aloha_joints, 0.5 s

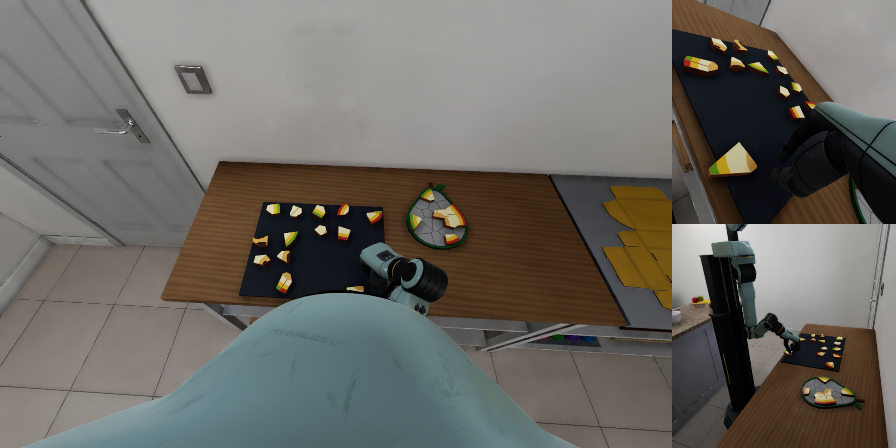R joints 35 -9 135 34 -105 -49, 402 -76 910, 0 0 -100, 86 50 0, 1, tips 19 41 149, 22 71 150, 8 53 89, -13 48 80. Torso joints 665. Base. Camera 101 5 1632, 55 4 -83, 7 -100 0
[0.603, -0.155, 2.350, 0.600, -1.833, -0.863, 0.01, 0.019, 0.041, 0.149, 0.022, 0.071, 0.150, 0.008, 0.053, 0.089, -0.013, 0.048, 0.080, 0.665, 0.000, 0.000, 0.000]

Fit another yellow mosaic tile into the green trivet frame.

[0.577, -0.189, 2.385, 0.584, -1.817, -0.837, 0.28, 0.019, 0.019, 0.149, 0.020, 0.093, 0.150, 0.008, 0.053, 0.089, -0.013, 0.048, 0.080, 0.665, 0.000, 0.000, 0.000]
